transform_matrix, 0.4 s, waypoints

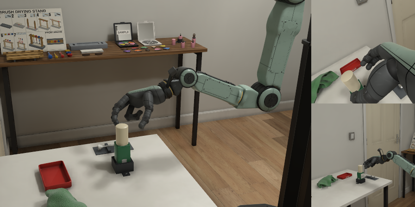R 652 170 150, 40 72 -56, 87 -49 0, 76, tips 20 9 149, 30 103 150, 8 104 150, -13 49 80. Camera 720 1358 685, -12 -92 -37, -99 12 2
matrix: 0.275 0.872 0.405 0.652 0.492 -0.489 0.720 0.170 0.826 0.001 -0.563 0.150; gripper: 0.076; thumb: 0.020 0.009 0.149; index: 0.030 0.103 0.150; middle: 0.008 0.104 0.150; ring: -0.013 0.049 0.080

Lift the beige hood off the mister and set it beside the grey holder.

matrix: 0.275 0.872 0.405 0.666 0.492 -0.489 0.720 0.191 0.826 0.001 -0.563 0.134; gripper: 0.054; thumb: 0.020 0.021 0.149; index: 0.030 0.092 0.150; middle: 0.008 0.091 0.150
